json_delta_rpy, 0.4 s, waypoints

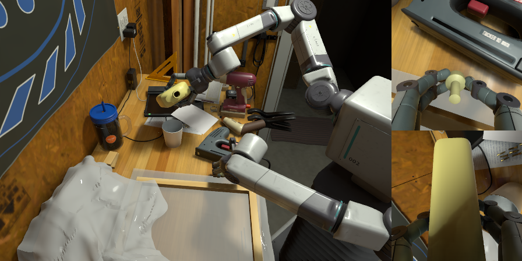R 444 -639 189, 57 -53 -62, -20 64 -74, 47, tips 0 -34 145, 12 30 146, -12 30 146. L 434 -348 20, -10 -44 -89, -85 51 -16, 20, tips 0 19 145, 12 -18 146, -12 -19 146. Camera 899 65 754, -47 -58 -66, -79 61 2

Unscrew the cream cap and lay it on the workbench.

{"right": {"position": {"x": -0.5, "y": 1.1, "z": 1.4}, "rotation": {"roll": 0.5, "pitch": -0.2, "yaw": 0.5}, "grip": 0.25, "thumb": {"thumb_x": 0.0, "thumb_y": 37.4, "thumb_z": -14.4}, "index": {"index_x": 0.0, "index_y": -33.0, "index_z": -13.0}, "middle": {"middle_x": 0.0, "middle_y": -32.1, "middle_z": -11.9}}, "left": {"position": {"x": 0.0, "y": 0.1, "z": -2.0}, "rotation": {"roll": -0.2, "pitch": -2.5, "yaw": -4.9}, "grip": 0.20, "thumb": {"thumb_x": 0.0, "thumb_y": 1.8, "thumb_z": 0.1}, "index": {"index_x": 0.0, "index_y": -2.7, "index_z": 0.2}, "middle": {"middle_x": 0.0, "middle_y": -2.7, "middle_z": 0.1}}}
